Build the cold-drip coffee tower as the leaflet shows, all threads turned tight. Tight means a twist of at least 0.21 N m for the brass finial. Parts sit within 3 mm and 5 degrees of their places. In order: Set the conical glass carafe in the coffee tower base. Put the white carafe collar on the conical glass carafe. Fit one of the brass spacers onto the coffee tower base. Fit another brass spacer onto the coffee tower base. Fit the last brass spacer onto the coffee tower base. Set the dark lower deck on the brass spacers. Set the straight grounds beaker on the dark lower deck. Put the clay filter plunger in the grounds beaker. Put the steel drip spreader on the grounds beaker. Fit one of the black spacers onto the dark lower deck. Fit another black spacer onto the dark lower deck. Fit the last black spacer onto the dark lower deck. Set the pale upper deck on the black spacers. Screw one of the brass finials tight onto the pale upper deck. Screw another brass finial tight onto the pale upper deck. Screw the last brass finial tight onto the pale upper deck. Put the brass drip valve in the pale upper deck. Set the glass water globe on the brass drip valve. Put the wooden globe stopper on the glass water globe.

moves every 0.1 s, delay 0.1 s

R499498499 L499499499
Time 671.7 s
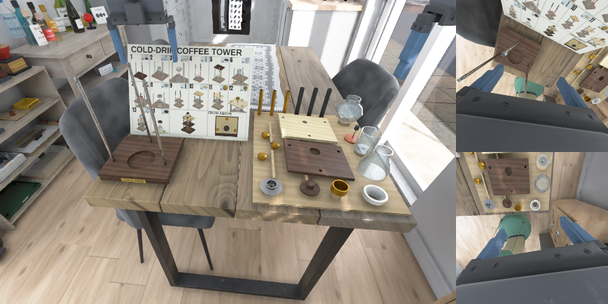C542 R590542347500600500600500510110e673483251 L453551388500600500600500510110e349514318

R499497499 L499497499
R499492499e498491506 L499492499e502496503
R499485498e498484506 L499486498e502489503
R499479498e498478505 L499480498e502483503
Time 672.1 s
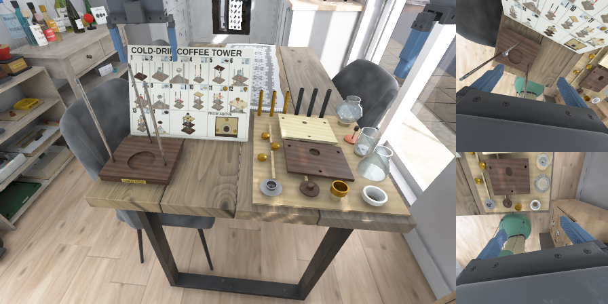C542 R590542347500600500600500510110e672483251 L453550388500600500600500510110e349515318

R500475498e497476505 L499475498e503481503
R500472499e496474505 L499472499e504479503
R499475499e497475506 L499475499e503480504
R499476499e497475506 L499476499e503480504
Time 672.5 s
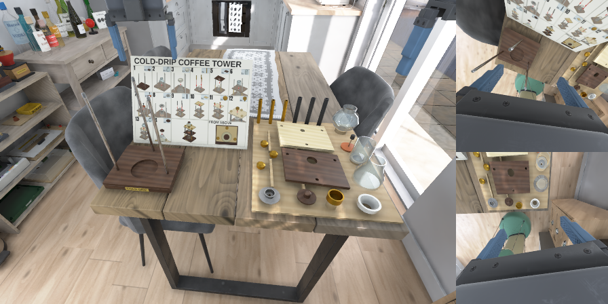C542 R590540347500600500600500510110e672482251 L452549388500600500600500510110e350513318

R499478499e498476506 L499479499e502481504
R499477498e497476506 L499477499e503481503
R499479498e498478506 L499479498e503482503
R499478498e497477506 L499479498e503482503
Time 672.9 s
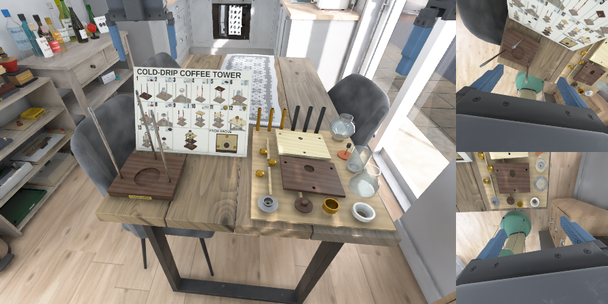C542 R590540347500600500600500510110e672483250 L452549388500600500600500510110e350515318

R499479498e497477506 L499480499e503483504
R499479499e497477507 L499479499e503483504
R499478499e498477507 L499478499e503482504
R499478498e498477507 L499479498e503482504
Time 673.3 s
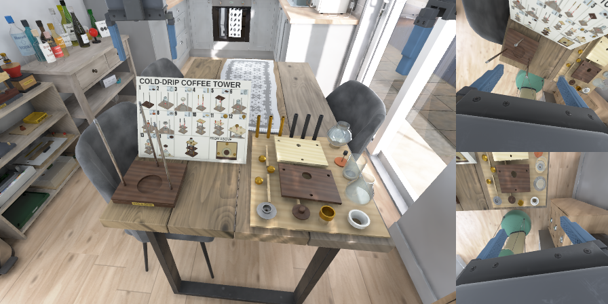C542 R590541347500600500600500510110e672483250 L453549388500600500600500510110e350514318

R499477498e497475506 L499477498e503480503
R499479498e497476507 L499479498e503482503
R499484499e498478508 L499484499e502484504
R499490499e498485508 L499491499e502491504
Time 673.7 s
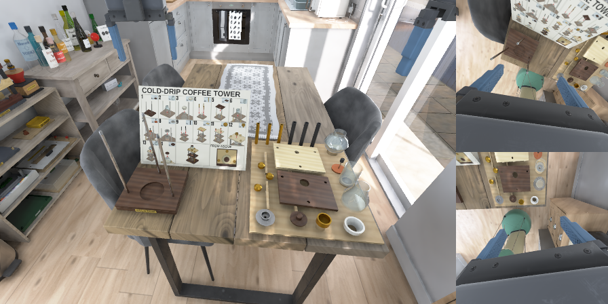C542 R590542347500600500600500510110e672482251 L453550388500600500600500510110e349514318

hold
hold
hold
R499498498
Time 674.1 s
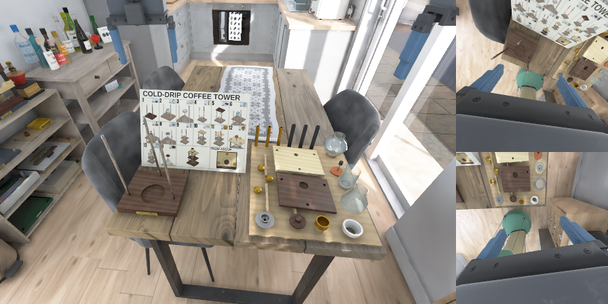C542 R590542347500600500600500510110e673483251 L453551388500600500600500510110e349514317

hold
B500503500
B500512500
B500526500
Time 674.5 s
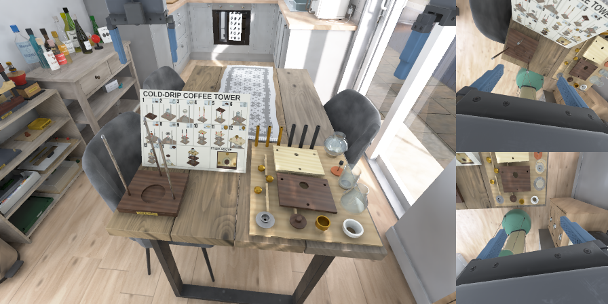C542 R589543347499600500600501510110e671483251 L452550388499600500600501510110e347514317

B500538499
B500548499
B500554500
B500557500
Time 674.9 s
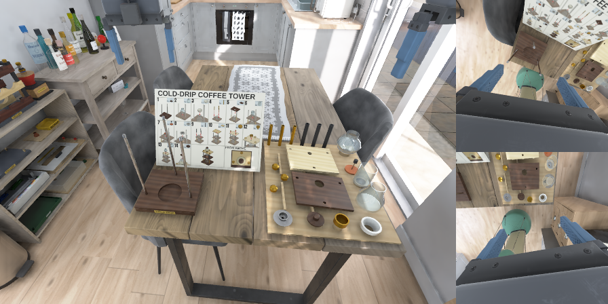C542 R588542347500600500600500510110e671481251 L451551388500600500600500510110e348515317

B500556499
B500553499
B500544500
B500536500
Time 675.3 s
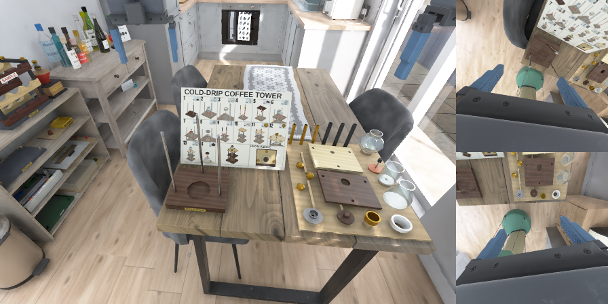C542 R590542347500600500600500510110e676483251 L453551388500600500600500510110e353514318

B500522500
hold
hold
hold
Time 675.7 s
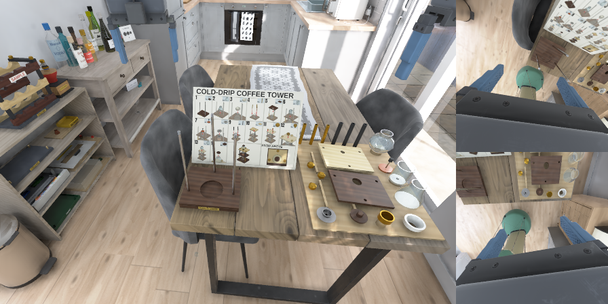C542 R591542347500600500600500510110e675483251 L454551388500600500600500510110e352514318

hold
hold
hold
hold
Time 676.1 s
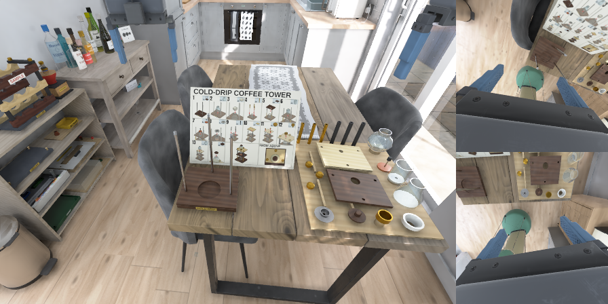C542 R589542347500600500600500510110e672483251 L452550388500600500600500510110e349514317

R500499499
R503500499
R504499499 L502498499
R503498499501501500500
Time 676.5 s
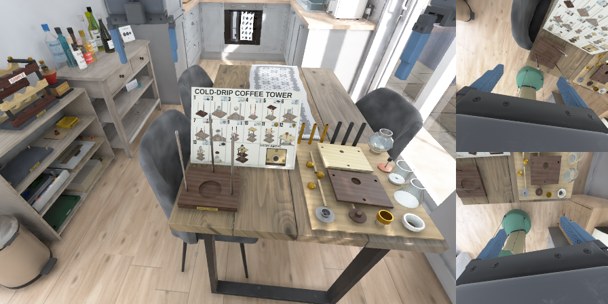C542 R591543347500600500600500510110e673483250 L453550388500600500600500510110e350514318

R503498498e497496502
R504498498501501499500e498496500
R505498499501501499500e499497500 L498499498
R508498499502502500500e499499499
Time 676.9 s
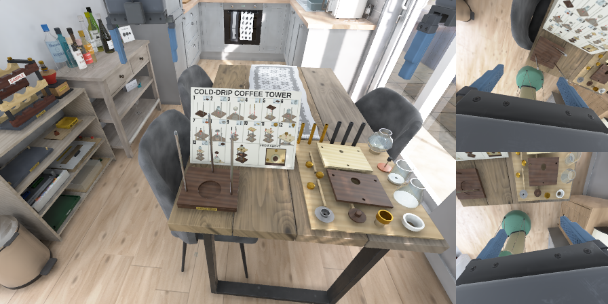C542 R592542347500600501600500508110e673483249 L453550388500600500600500510110e349514318

R510498499502502500500e500500498
R511499499502502499500e500500498
R511499499502502499500e500499498
R511499499502502500500e500500496
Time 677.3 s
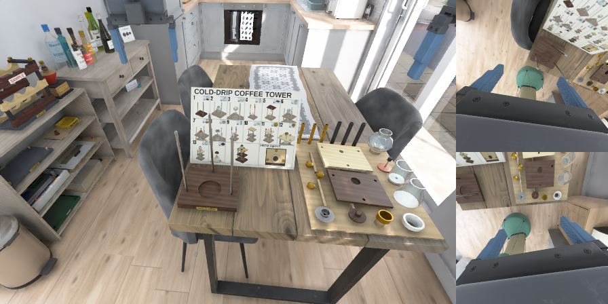C542 R597543347501600504600499505110e674485245 L453550388500600500600500510110e349514318

R512499499502502500500e501501495
R514499498502502499500e501502495
R516499498503503499500e502502494
R517500498503503499500e502503493
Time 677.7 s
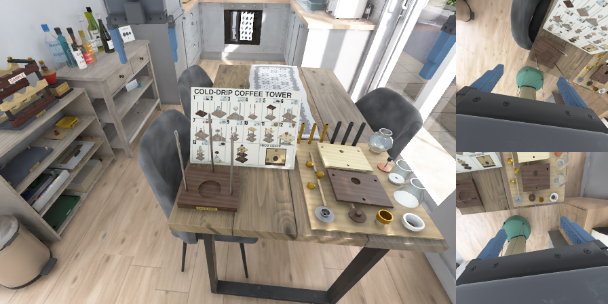C542 R604543347501600507600499501110e676487239 L453551388500600500600500510110e349514318

R517500498503503499500e502503493
R518500498503503499500e502504493
R519501498503503499500e503505492
R519502497503503499500e503506492
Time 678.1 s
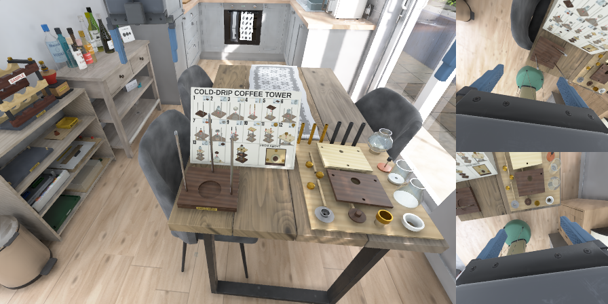C542 R611544347502599511600498497110e677489234 L453551388500600500600500510110e349514318

R520502497503503500500e503507492
R520502497503503500500
R520503497503503499500
R520504496503503499500
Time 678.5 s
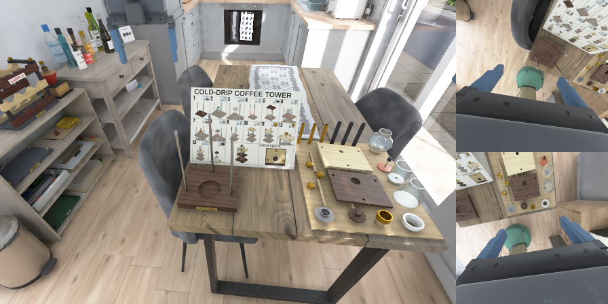C542 R620546347503599515600498493110e679493228 L453551388500600500600500510110e349514318

R521504496503503499500e506513492
R521505496503503500500e507516492
R521506496503503500500e506516493
R521507496503503500500e506516493
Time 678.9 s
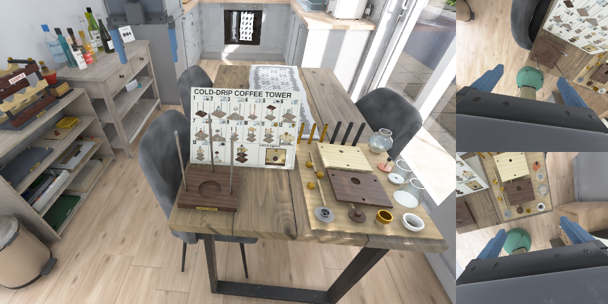C542 R630548346503598520599499488110e681499221 L453550388500600500600500510110e349514318

R520507496503503499500e507517494
R519508496503503500500e507518495
R519510496503502500500e507520495
R519510497503502500500e507520495
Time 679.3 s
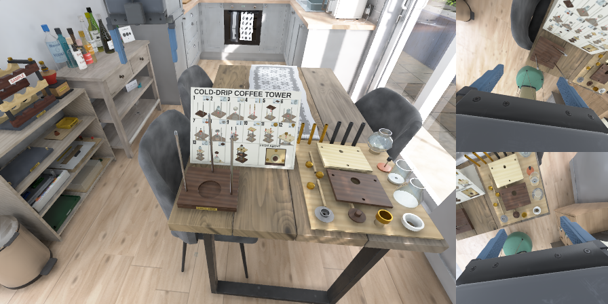C542 R639552345504597524599500484110e683506215 L452551388500600500600500510110e349514318

R518511497503503500500e507521497
R517511497503503500500e507522497
R516512497503502500500e507523498
R516513497e507523499
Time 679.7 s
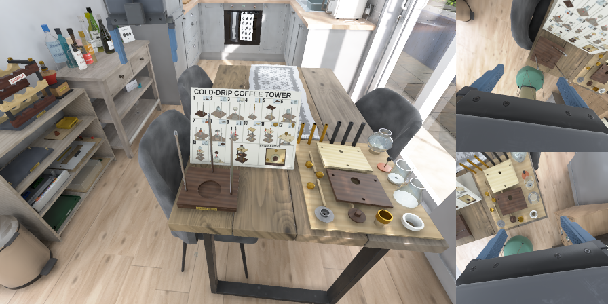C542 R648559344504596528598501480110e686516209 L452551388500600500600500510110e349514318

R515514498502501500500e507524500
R513514499503502500500e506524502
R512514499e507525501
R511514499502501500500e506523502
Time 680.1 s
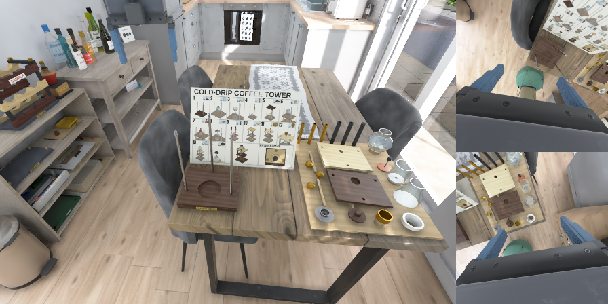C542 R653565344505595531598502479110e687523206 L452550389500600500600500510110e349514318

R510515500503501500500e505523502
R509515501e506524503
R507515502502500500500e506525505
R506516503503500500500e505524504
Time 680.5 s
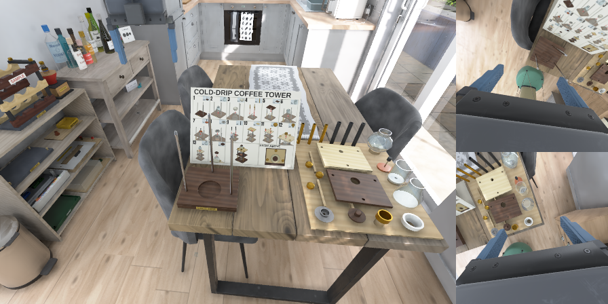C542 R658572345505594534597503478110e689533205 L452551389500600500600500510110e349514318

R506516503e504521506
R504514503502500499500e504520507
R503514504502500499500e504520508
R502514504502499500500e504522508
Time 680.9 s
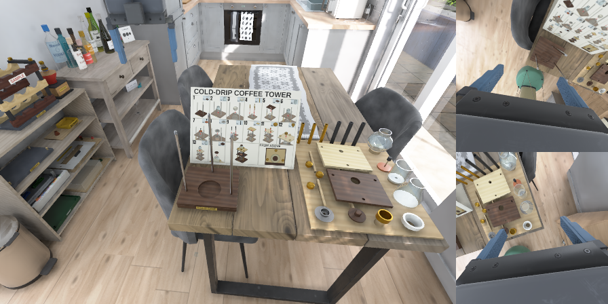C542 R660579347505593537598504478110e690542205 L452550389500600500600500510110e349514318

R501514505502499500500e504522508
R501514506502499500500e503517510
R500514506502499500500e503517510
R499512506502499499500e503518510
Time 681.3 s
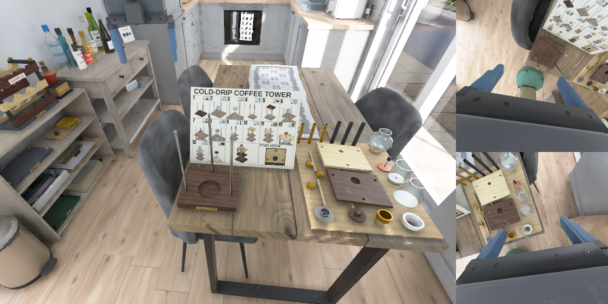C542 R661586350504592540598505480110e691550206 L452550389500600500600500510110e349514318

R498511506502499499500e503516510 Le504502505
R497512505502499499500e502516511 Le503503505
R497510507502499499500e502513512
R497510507501499500500e502513513
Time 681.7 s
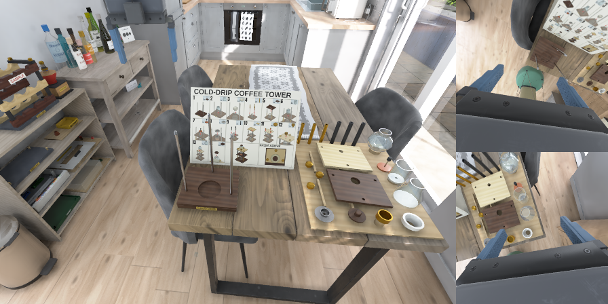C542 R661593353505590543598504481110e691559208 L452550389500600500600500510110e349515318

R496509506501498500500e502513512
R495509506502498499500e502512510
R496509506502499499500e502512511 Le504501503
R496506507502499499500e501511513
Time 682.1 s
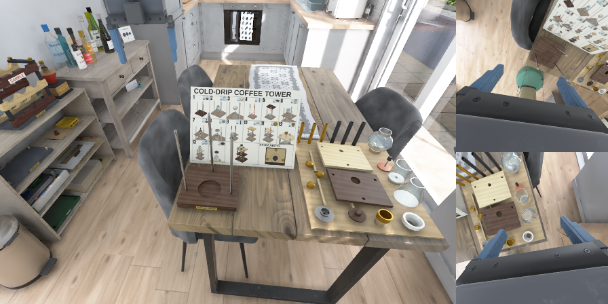C542 R660597356504589545599503484110e692563211 L452550389500600500600500510110e349514318

R495506506502498499500e501508511
R495507506e501509513
R495505506501499499500e502506511
R495504506501498499500e502505510
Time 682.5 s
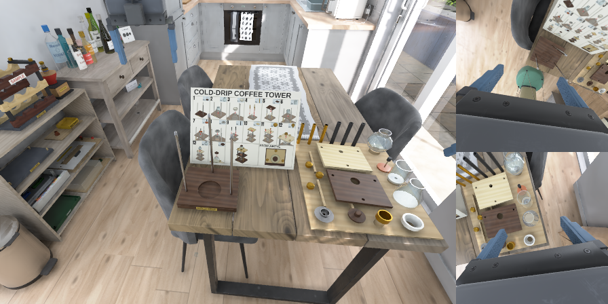C542 R658601360504588546599503486110e692570214 L452551388500600500600500510110e349515318

R495504505501498499500e501507512
R496503505501499499500e501505512
R496503504501499499500e501503511
R496503504501499499500e501504510
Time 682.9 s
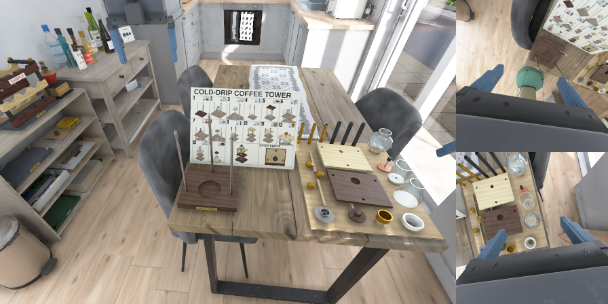C542 R656604362504588548599502488110e692573216 L452551388500600500600500510110e349514318

R496502503501499499500e501503509
R496501503e502501507
R496501502501499500500e501500508
R497500502e501501507
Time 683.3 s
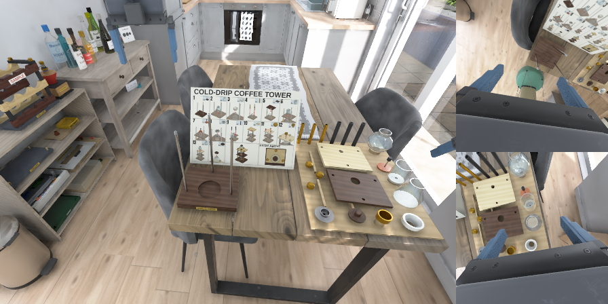C542 R655605364505587549599501489110e692574218 L452551388500600500600500510110e349514318

R498500501e501500507
R498500501501499499500e501499507
R498500501e501499507
hold
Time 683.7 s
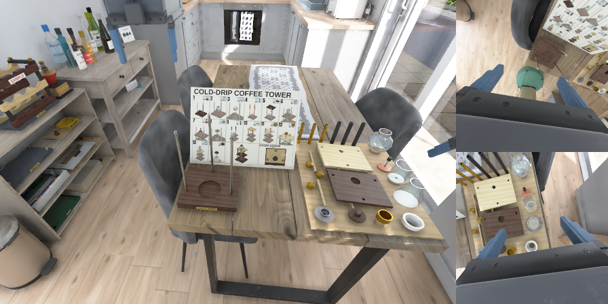C542 R654606365505587550600500491110e692575219 L452550388500600500600500510110e349514318

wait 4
R498497498
R498496498
hold
hold
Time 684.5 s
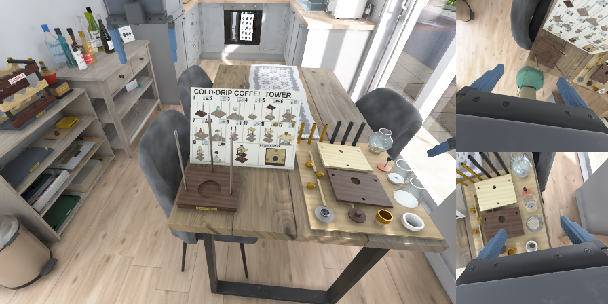C542 R654606365505587550600500491110e692576219 L452550388500600500600500510110e349514318

hold
R498499498500500500462 L498492499
R498503497 L497485500500501500500
R498514495 L495485501502506498500
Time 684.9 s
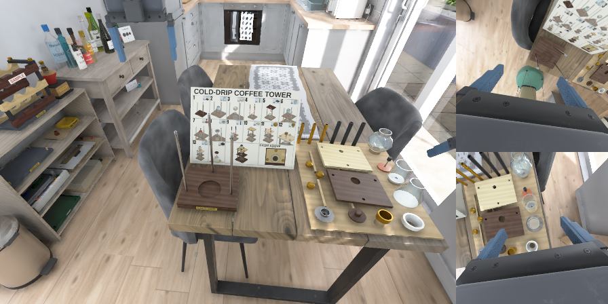C542 R654606365505587550600500491109e692576219 L452548389500600500600500509110e349513318

R497527494e500500497 L492491503503511497500
R496536495e500501498 L488496505504515496500
R498541498e500500502 L487501506505517495500
R500541499e501497505 L488505506505517495500
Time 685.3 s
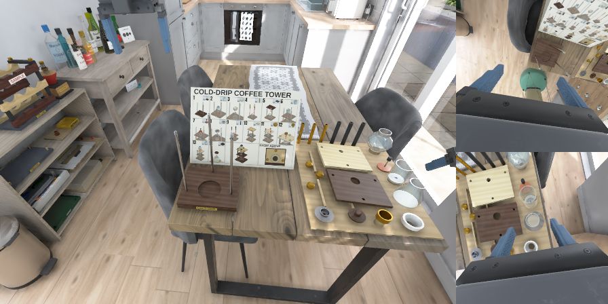C542 R653622364505587550600500491072e691577217 L448546391506600505599495488110e345517315

R501539500e502496506 L489508504505517496500
R501527502e502496510 L493508502504517496500
R501514504 L495507501504517495500
R501505502 L495507500505518495500
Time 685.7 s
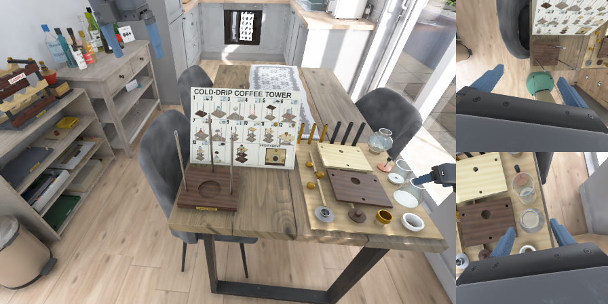C542 R654635365505587550600500491072e692576218 L445550393515599509592490463110e340524312

L494508500505518495500
R499498499 L493508500505517495500e493514496
L494510500504517495500
L494510500504517495500
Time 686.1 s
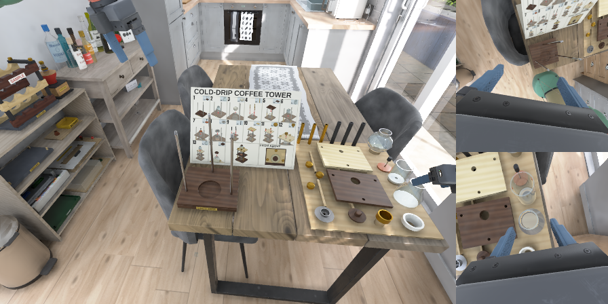C542 R654635365505587550600500491072e692576218 L443553393523597510580487442110e336529310

L494511500505517495500
L494510499505517495500
L494510499505517495500
L495508499505518495500
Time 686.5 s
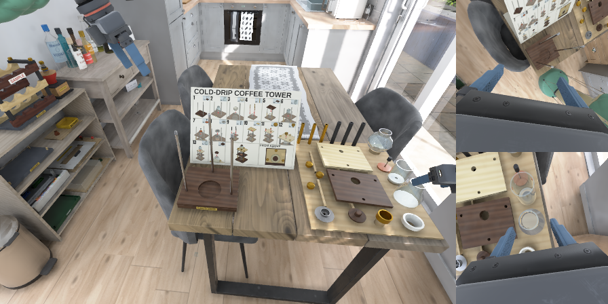C542 R654635365505587550600500491072e692576218 L441558394532594510562487422110e332536307

L495508499505518495500e497514499
L495508499504517496500e497513499
L495507498504517495500e498512499
L494510498505518495500
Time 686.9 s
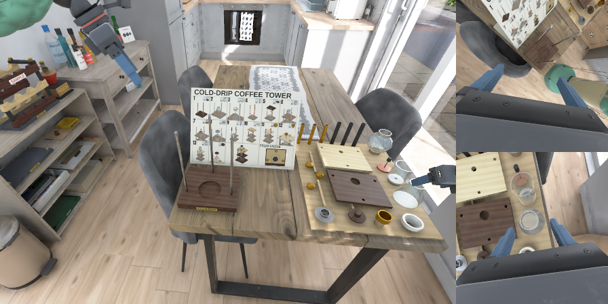C542 R654636365505587550600500491072e692576218 L439563394541591506538489408110e330543305

L492511498505518495500
L491509497505517495500
L492508497504517495500
L494507497504517496500
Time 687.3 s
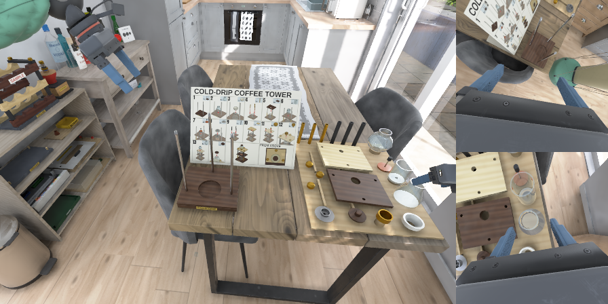C542 R654635365505587550600500491072e692576218 L436567393549587500509495401110e327550302

L496506496504516496500
L496507496503511497500
L496509497502506498500
L498506498e502502503
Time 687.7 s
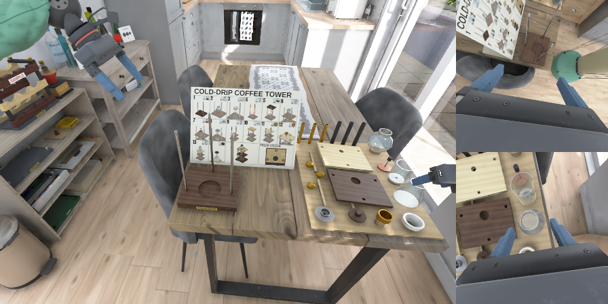C542 R654635365505587550600500491072e692576218 L435571392553585495491499400110e327554301

hold
hold
L499500499500500500500
hold
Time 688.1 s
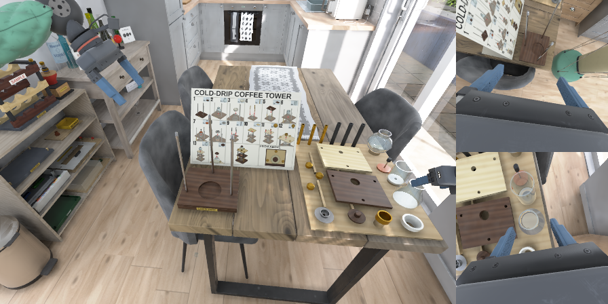C542 R654636365505587550600500491072e692576218 L435573392553585495491499400110e326555301

hold
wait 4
L498498497
hold
L498498498
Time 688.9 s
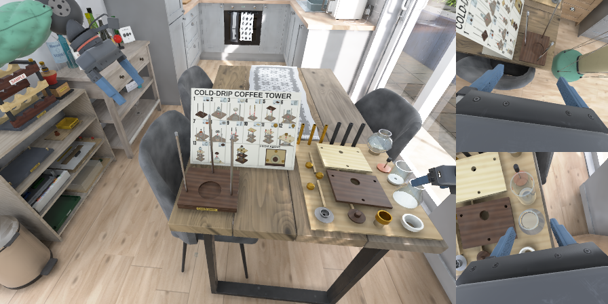C542 R654636365505587550600500491072e692576218 L435573392553585495491499400110e326555301

hold
hold
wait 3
R498500500
R497502502e502499511
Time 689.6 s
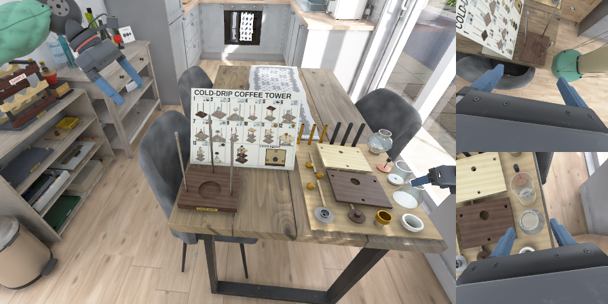C542 R654636365505587550600500491072e692575219 L434572392553585495491499400110e326555301

R496507505
R496511508e504488521
R497512509e505480522
R499513508e503487522
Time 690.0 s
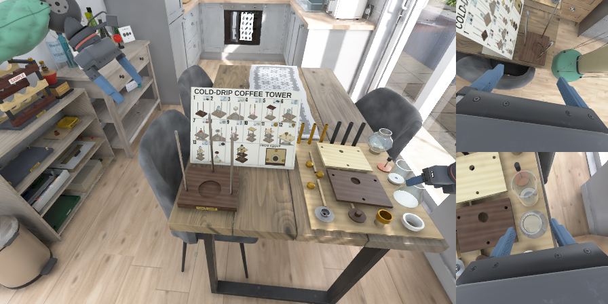C542 R653640368504587550600500491072e693573222 L434571392553585495491499400110e326555301

R499509505e502494516
R500504503
R499501500
hold
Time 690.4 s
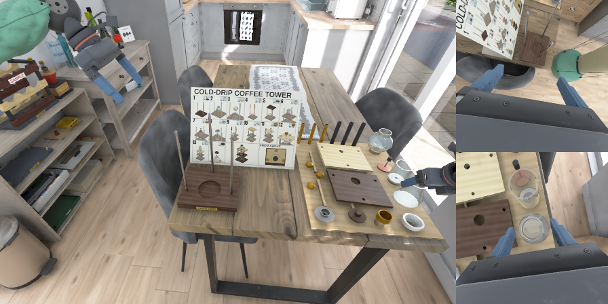C542 R653644371505587550600500491072e694570227 L434571392553585495491499400110e326555301

R499498499
R499498500500500500468
hold
hold
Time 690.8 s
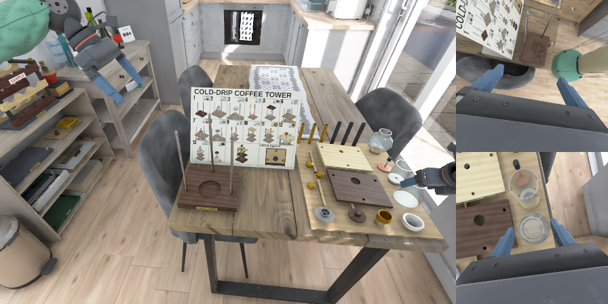C542 R653644371504587550600500491060e694570227 L434572392553585495491499400110e326555301

hold
hold
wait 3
R500489498
R499479498
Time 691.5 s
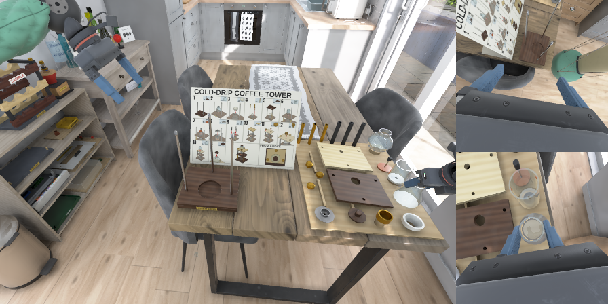C542 R653644371504587550600500491045e694570227 L434572392553585495491499400110e326555301

R496464499
R493452500e500500504
R484448500e501500507
R474452500e501498516
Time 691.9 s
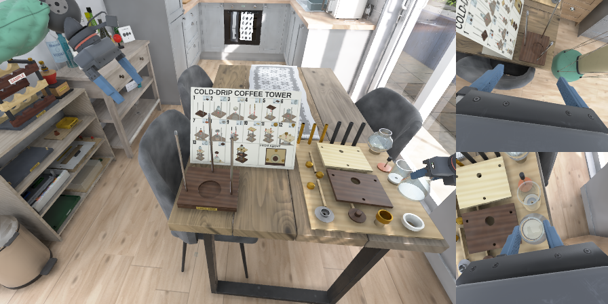C542 R651628371504587549600500491045e694570226 L434571392553585495491499400110e326555301

R463464500
R453477501
R446491501
R444499501
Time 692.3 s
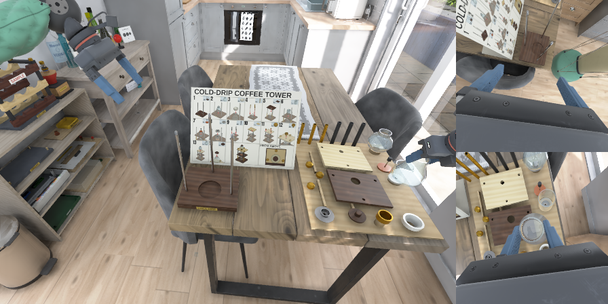C542 R634615371505587550600500490045e695566236 L434572392553585495491499400110e326555301

R444502501
R444502500
R444502500
R445502500
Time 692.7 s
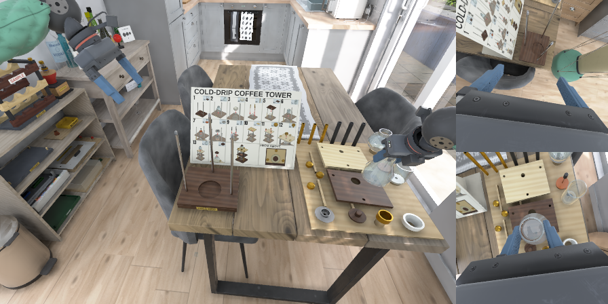C542 R610617372505587550600500490045e694558256 L435572392553585495491499400110e326554301

R444503499e487479561
R443503499e484476565
R445502498e480477565
R445504497e474481567
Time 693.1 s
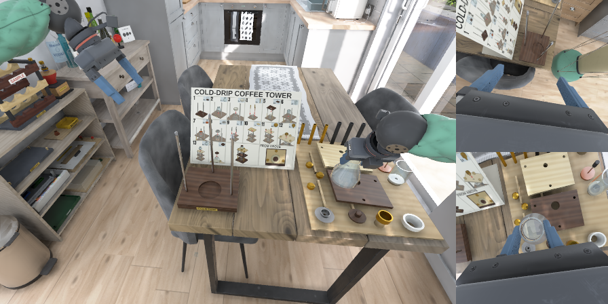C542 R586619372505587550600500490045e688550281 L435572392553585495491499400110e326555300

R445504495e471482566
R445503494e466484566
R445503493e461486566
R445506492e459489564
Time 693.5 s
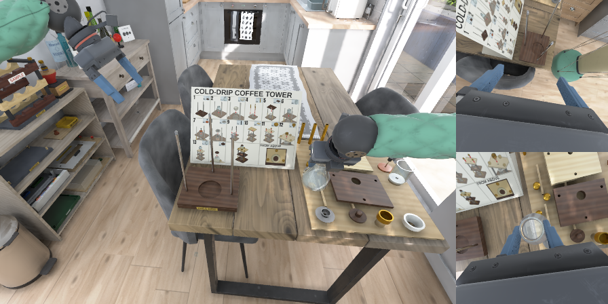C542 R566621370505587550600500490045e678544301 L435571392553585495491499400110e327554300

R445505490e454494562
R445506488e451495560
R448506487e450499554
R448507486e446502552
